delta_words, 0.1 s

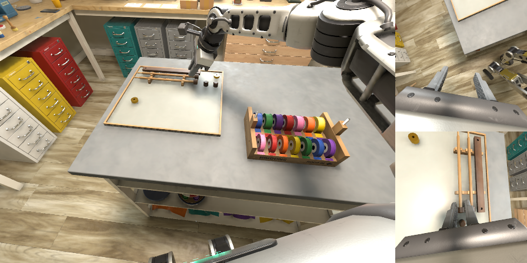R -22 347 564, -41 87 26, -5 -31 95, 18. L -389 210 132, 7 94 34, 76 17 -63, 61. Base. Head -14 52. Camera 427, 0 79 62, 100 0 0

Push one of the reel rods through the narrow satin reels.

R left 3 down 7 away 5 tipnear 5 cw 9 tipleft 2 L right 0 tipaway 0 B500500500
